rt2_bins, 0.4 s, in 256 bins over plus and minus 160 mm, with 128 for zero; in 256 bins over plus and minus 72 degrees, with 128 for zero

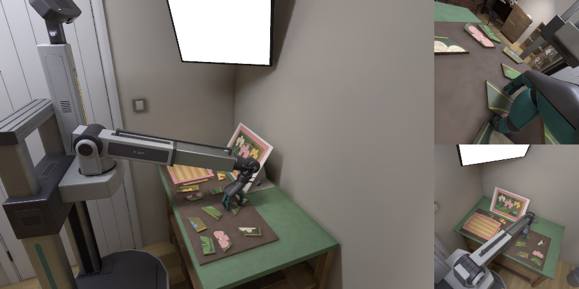R 668 -86 27, 1 0 -100, -97 -24 0, 60, tips 15 10 122, 24 85 123, 6 85 123, -9 31 78, -18 32 70. Base. Camera 377 -1110 868, 18 89 -42, 98 -20 0

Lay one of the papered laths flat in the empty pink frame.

0 128 128 128 128 128 128 134 129 140 127 127 127 128 128 123 127 128 127 125 129 127 124 128 128 128
